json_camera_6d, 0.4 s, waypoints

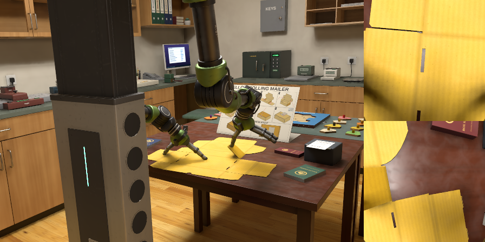R 307 103 1480, 43 84 35, 79 -15 -60, 126, tips 0 -101 128, 12 103 128, -12 103 128. L 16 167 1579, 22 80 55, 87 9 -49, 126, tips 0 103 126, 12 -103 128, -12 -103 128. Base. Camera 501, -4 -98 -21
{"right": {"position": [0.307, 0.103, 1.480], "rotation": [0.447, -0.527, 0.722, 0.787, -0.152, -0.598], "gripper": 0.126, "thumb": [0.000, -0.101, 0.128], "index": [0.012, 0.103, 0.128], "middle": [-0.012, 0.103, 0.128]}, "left": {"position": [0.016, 0.167, 1.579], "rotation": [0.443, -0.589, 0.676, 0.868, 0.094, -0.487], "gripper": 0.126, "thumb": [0.000, 0.103, 0.126], "index": [0.012, -0.103, 0.128], "middle": [-0.012, -0.103, 0.128]}, "base": [0.000, 0.000, 0.000]}

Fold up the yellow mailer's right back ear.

{"right": {"position": [0.286, 0.141, 1.502], "rotation": [0.448, -0.526, 0.723, 0.790, -0.147, -0.596], "gripper": 0.126, "thumb": [0.000, -0.108, 0.121], "index": [0.012, 0.102, 0.129], "middle": [-0.012, 0.102, 0.129]}, "left": {"position": [0.015, 0.183, 1.581], "rotation": [0.447, -0.584, 0.678, 0.870, 0.108, -0.481], "gripper": 0.126, "thumb": [0.000, 0.099, 0.130], "index": [0.012, -0.102, 0.129], "middle": [-0.012, -0.092, 0.134]}, "base": [0.000, 0.000, 0.000]}
